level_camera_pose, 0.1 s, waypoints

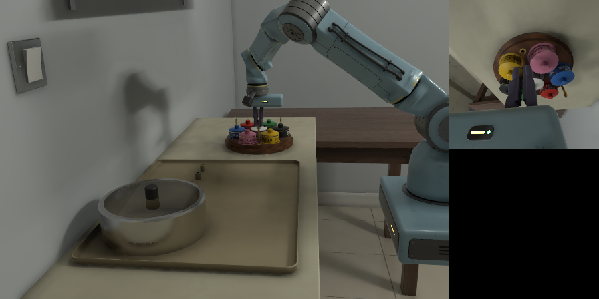R 86 359 1392, -1 100 -1, -99 -1 16, 4. Base. Camera 457, -2 30 95, 100 5 0
R522590598499600499401499516004 B500500500

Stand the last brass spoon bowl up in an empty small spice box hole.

R521592598499600499401500517000 B500499500
